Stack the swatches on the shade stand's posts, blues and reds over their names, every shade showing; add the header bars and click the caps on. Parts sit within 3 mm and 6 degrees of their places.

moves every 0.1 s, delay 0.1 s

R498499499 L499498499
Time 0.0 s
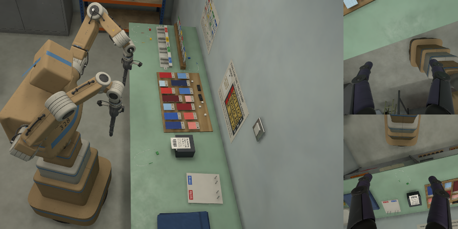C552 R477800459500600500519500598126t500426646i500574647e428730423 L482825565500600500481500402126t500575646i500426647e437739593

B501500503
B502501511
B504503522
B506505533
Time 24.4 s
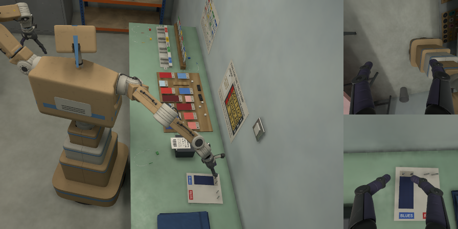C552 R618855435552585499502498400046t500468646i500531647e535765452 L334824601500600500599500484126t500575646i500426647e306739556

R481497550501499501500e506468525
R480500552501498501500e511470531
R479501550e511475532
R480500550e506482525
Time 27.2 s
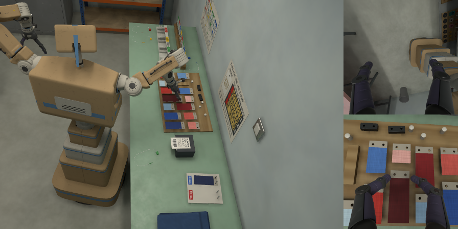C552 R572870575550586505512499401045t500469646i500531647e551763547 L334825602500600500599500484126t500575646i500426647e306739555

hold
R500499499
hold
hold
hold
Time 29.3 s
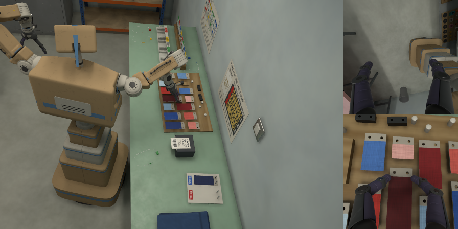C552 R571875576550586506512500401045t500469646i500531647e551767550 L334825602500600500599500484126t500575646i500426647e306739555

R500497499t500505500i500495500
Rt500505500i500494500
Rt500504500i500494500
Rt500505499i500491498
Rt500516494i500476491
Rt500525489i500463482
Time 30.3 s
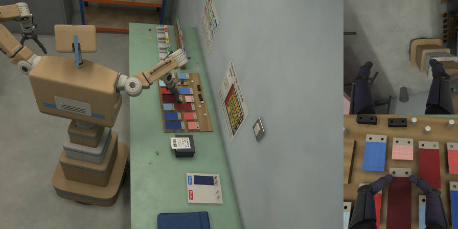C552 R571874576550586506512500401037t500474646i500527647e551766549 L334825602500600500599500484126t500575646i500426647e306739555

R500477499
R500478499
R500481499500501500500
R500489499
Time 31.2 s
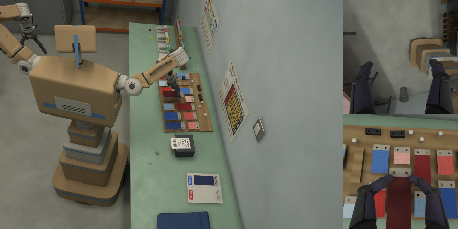C552 R571863575550586506512500401037t500474646i500527647e551758544 L334825602500600500599500484126t500575646i500426647e306739555

B478491499
B466487499
B461485500
B466487500
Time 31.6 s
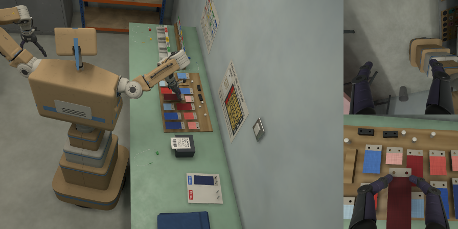C552 R573863566550586506511500401037t500474646i500527647e553758534 L336825593500600500599500484126t500575646i500426647e308739545

B479492499
hold
hold
hold
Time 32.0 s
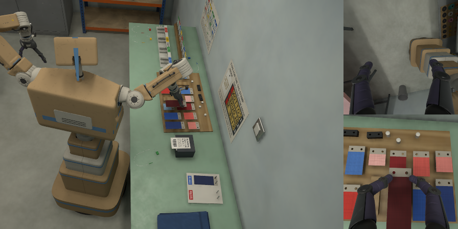C552 R576863555550586506511500401037t500474646i500527647e555759525 L338824582500600500599500483126t500575646i500426647e311739537

hold
hold
hold
hold
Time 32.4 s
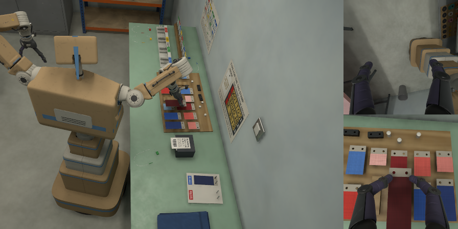C552 R575863556550586506511500401037t500474646i500527647e555758524 L338825582500600500599500484126t500575646i500426647e310739536

hold
hold
hold
R500490498
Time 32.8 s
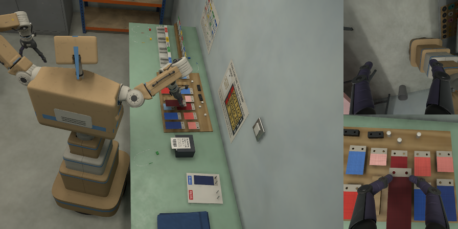C552 R575863556550586506511500401037t500474646i500527647e555758525 L338825583500600500599500484126t500575646i500426647e310739536

R501481496
R503473490
R506468481500501500500
R512473466
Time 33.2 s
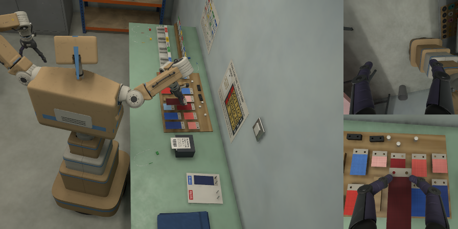C552 R576856554550586506511500401037t500474646i500527647e556754519 L338825583500600500599500484126t500575646i500426647e310739536

R517481454
R519490449499501499500
R519496447
R519498448e504503444
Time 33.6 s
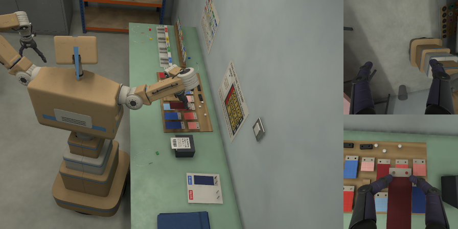C552 R581848536550586506510501401037t500474646i500527647e562752496 L338825582500600500599500484126t500575646i500426647e310739536

R518499448e493493447
R518499445499502499500e485487448
R518499445
R518499445
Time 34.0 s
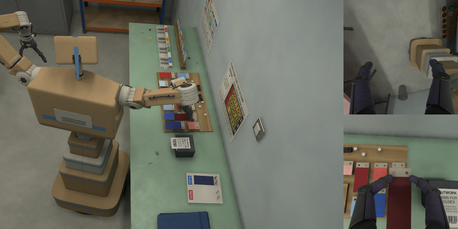C552 R588848514551586505510500400037t500474646i500527647e559751471 L338825582500600500599500484126t500575646i500426647e310739536

R518499445500501501500
R518499445500502501500
R517499446
R517499447
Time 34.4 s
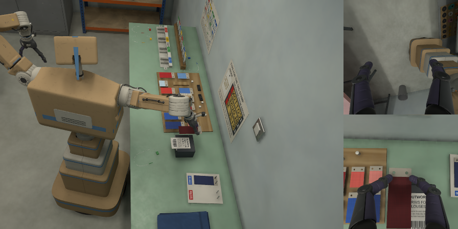C552 R595848490550586504508501400037t500474646i500527647e546749451 L338825582500600500599500484126t500575646i500426647e311739537

R516499450e479495483
R514499458500501500500e491474517
R511498466e499474525
R510497471e500487515
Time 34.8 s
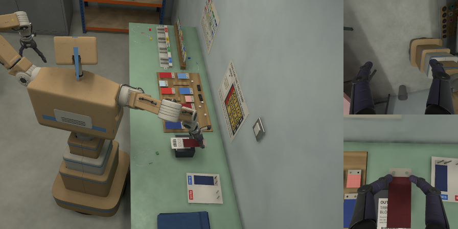C552 R601849469550587504507501400037t500474646i500527647e538745445 L338824582500600500599500484126t500575646i500426647e311739537

R510498471e501496506
R513499461500501499500e504499506
R516499451e508502506
R517499448e512507506
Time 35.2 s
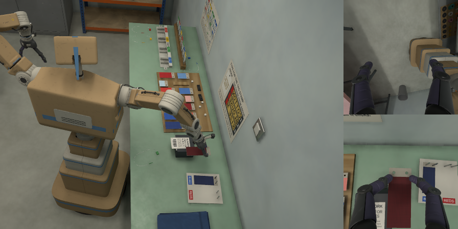C552 R605848457550586504506501400037t500474646i500527647e539741450 L338825582500600500599500483126t500575646i500426647e311739537

R517499447500501500500e513513501
R517499448e509518490
R518499447
R518501447499501499500e500528474
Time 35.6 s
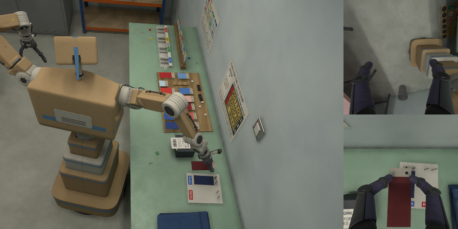C552 R612848432550587503505501400037t500474646i500527647e543746449 L338825582500600500599500483126t500575646i500426647e311739537

R517505448
R515517454
R513528464e502548478
R509533478499502499500e499544481
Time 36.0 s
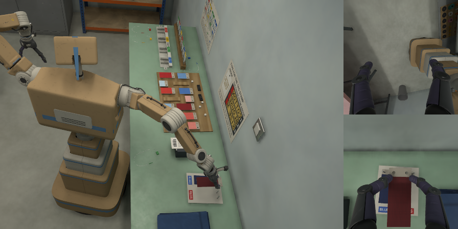C552 R618852410550586503505500400037t500474646i500527647e544762438 L338825582500600500599500484126t500575646i500426647e311739537

R503531488e499534488
R500522495e500522494
R500513499
R499506500500501500500
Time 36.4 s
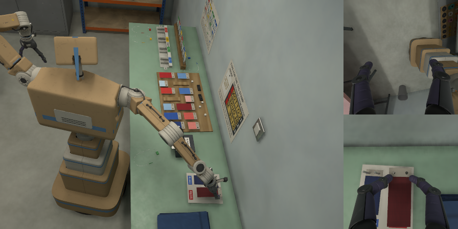C552 R621865403551586502504500400037t500474646i500527647e543777432 L338824582500600500599500484126t500575646i500426647e311739537

hold
hold
hold
hold
hold
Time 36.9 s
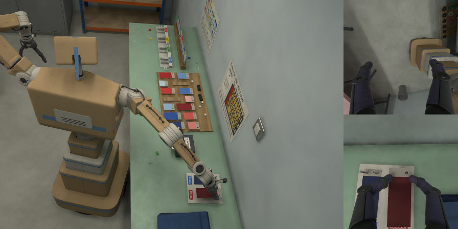C552 R621867403551586502503500400037t500474646i500527647e543779432 L338824582500600500599500484126t500575646i500426647e311739537

hold
R500498500499500501500
R500498501498501503500
R500499501498501504500
hold
R499501499e499504498
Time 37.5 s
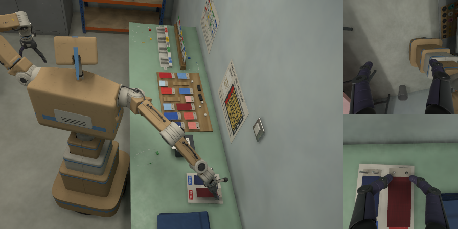C552 R621867403547588500502498400037t500474646i500527647e545778434 L338824582500600500599500484126t500575646i500426647e311739537

R499503499
R499504500
R500504500
R500504500
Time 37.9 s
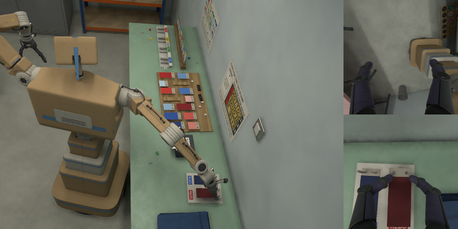C552 R621869403547588499502498400037t500474646i500527647e545780433 L338824582500600500599500484126t500575646i500426647e311739537

R499504500
R499504500
R499504500
R499504501
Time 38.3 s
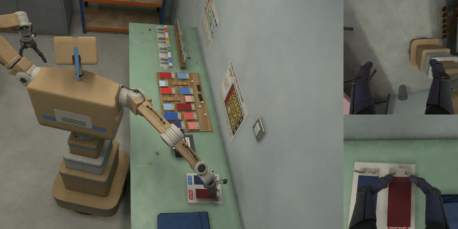C552 R621872403547588499502498400037t500474646i500527647e545782433 L338824582500600500599500484126t500575646i500426647e311739537

R499504500
R499504500
R500504500
R500504500
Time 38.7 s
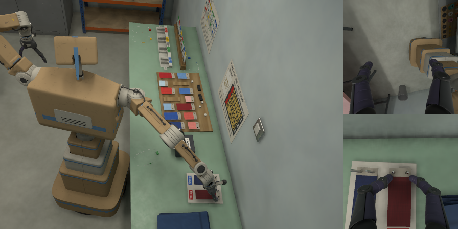C552 R621874403547588499502498400037t500474646i500527647e545784434 L338824582500600500599500484126t500575646i500426647e311739537

R499504500
R499504500
R499503500
R499501500
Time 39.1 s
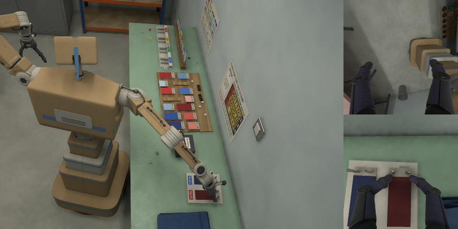C552 R621877403547588499502498400037t500474646i500527647e545787434 L338824582500600500599500484126t500575646i500426647e311739537

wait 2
Rt500525490i500463483
Rt500516495i500475491
Rt500502499i500494498
Rt500496500i500503499
Rt500495500i500504499
Rt500495500i500505499
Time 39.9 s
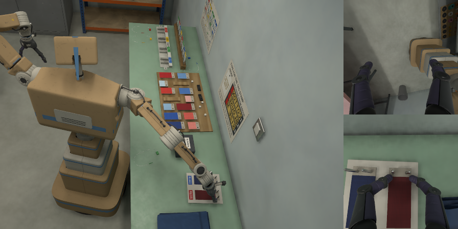C552 R621877403547588499502498400037t500473646i500527647e545787434 L338824582500600500599500484126t500575646i500426647e311739537

Rt500498500i500503500
hold
R499495499
R499488500
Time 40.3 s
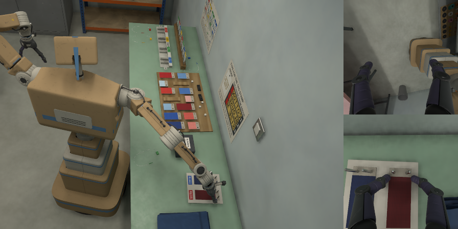C552 R621877403547588499502498400046t500469646i500531646e545787434 L338824582500600500599500484126t500575646i500426647e311739537

R499478500
R499467501
R497461506
R491457517501499501500
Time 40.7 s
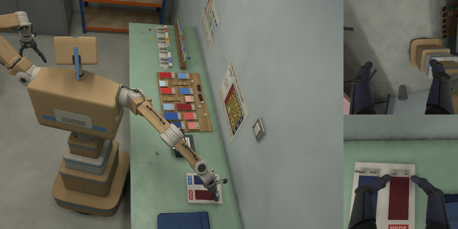C552 R621869403547588499502498400046t500469646i500531646e544780433 L338824582500600500599500484126t500575646i500426647e311739537

R486462529e486454504
R481475540500499501500e485459505
R479488547500498502500
R478494550501498502500e496469516
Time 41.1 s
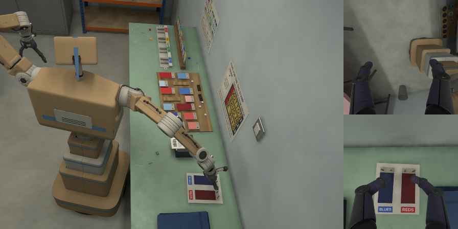C552 R616854415546589499502498400046t500469646i500531646e539760435 L338825582500600500599500484126t500575646i500426647e311739537

R477498550501498502500e503470525
R476500550e509472532
R476500551501499502500e512474538
R477499550501499502500e512478542
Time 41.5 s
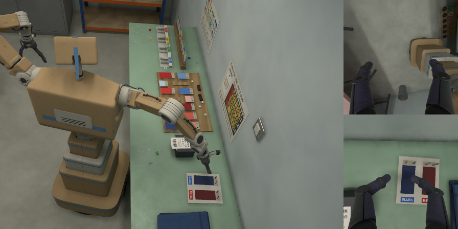C552 R607853437544590500505498400046t500469646i500531646e540747446 L338824582500600500599500484126t500575646i500426647e311739537

R476500550501498502500e508483537
R477500549e503487527
R477499549501499501500
R477499548501498502500
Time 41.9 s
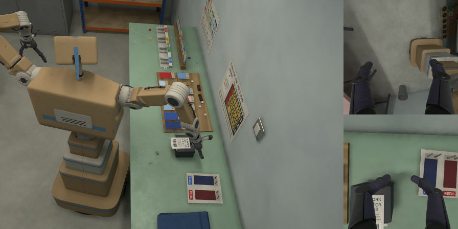C552 R598853460542591501506498400046t500469646i500531646e545739461 L338825583500600500599500484126t500575646i500426647e311739537

R477499549
R476499550501499502500e503495522
R477499549501499502500
R477499548500498502500
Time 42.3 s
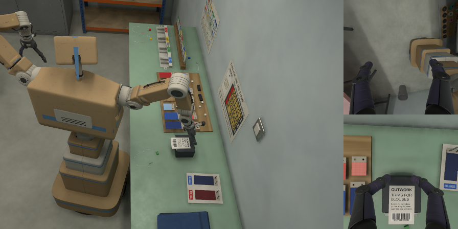C552 R589853482540592502508499400046t500469646i500531646e546735472 L338825583500600500599500484126t500575646i500426647e311739537

R477500548500498502500e507502527
R477502549e512510518
R479508546501499501500e520520516
R481520541501499501500e526530526
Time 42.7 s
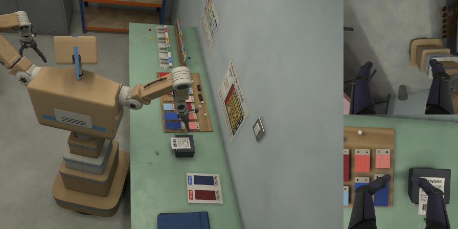C552 R581854504538592503510499401046t500469646i500531646e550736482 L338825583500600500599500484126t500575646i500426647e311739537

R486530532501499501500
R492532519501499501500
R496528508501499501500
R498521503
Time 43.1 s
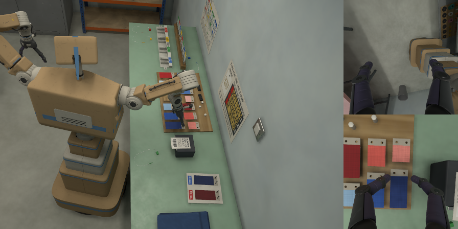C552 R575865518536593503511499401046t500469646i500531646e561750493 L338825583500600500599500483126t500575646i500426647e311739536

R499512500
R499504499
hold
hold
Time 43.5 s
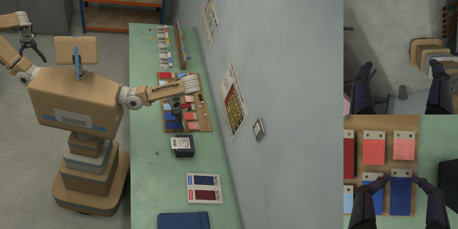C552 R575872519536593504512500401046t500469646i500531646e564757495 L338825582500600500599500484126t500575646i500426647e310739536

hold
hold
R500499499
R500499498
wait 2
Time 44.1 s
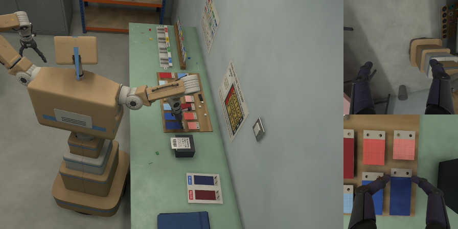C552 R575872519536593504512500401046t500469646i500531646e565757494 L338825582500600500599500484126t500575646i500426647e311739536

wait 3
R499502498
R498506497
R498505498
R499503499
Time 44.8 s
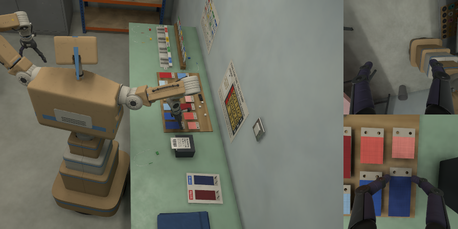C552 R574874518536593504512500401046t500469646i500531646e565759494 L338825582500600500599500484126t500575646i500426647e311739536

hold
hold
hold
Rt500505500i500490500
hold
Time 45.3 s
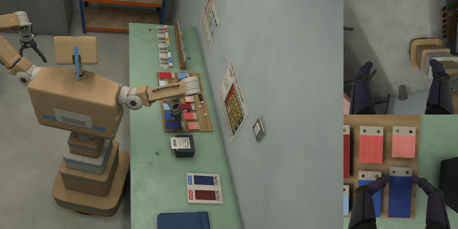C552 R574875519536593504512500401046t500469646i500531646e566760494 L338825582500600500599500484126t500575646i500426647e311739536

Rt500505500i500495500
Rt500501500
Rt500511497i500484495
Rt500521492i500469487
Rt500529488i500459479
hold
R500495499
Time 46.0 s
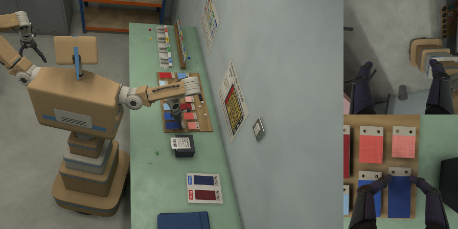C552 R574875519536593504512500401037t500472646i500526647e566760494 L338825582500600500599500484126t500575646i500426647e311739536

R500487499
R500477498500501501500
R501468496
R504461492
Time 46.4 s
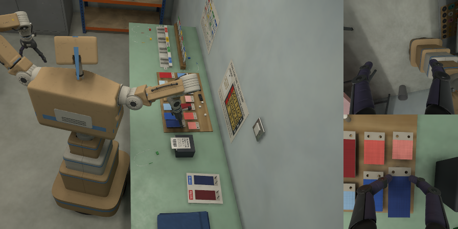C552 R574868518535593504511500401037t500472646i500526647e563755493 L338825582500600500599500484126t500575646i500426647e311739536

R508456486
R513459476500501500500e475470459
R518469466499502500500e482486447
R522482459e486499445
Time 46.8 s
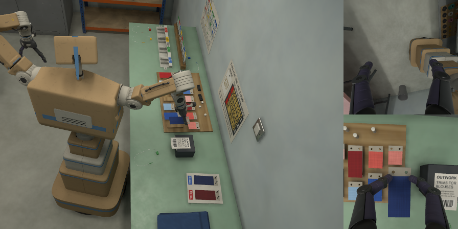C552 R578851510536593504510500401037t500472646i500526647e552739481 L338825583500600500599500484126t500575646i500426647e311739536

R525492455500501500500e486503455
R526497454e486503463
R525499454499501499500
R525499453499502499500
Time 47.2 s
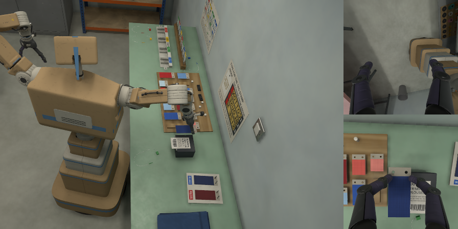C552 R588848491535594504509501400037t500472646i500526647e545739460 L338825582500600500599500484126t500575646i500426647e311739537

R525498454
R525498454500501500500e492503485
R524498454500501500500e495504489
R525498454
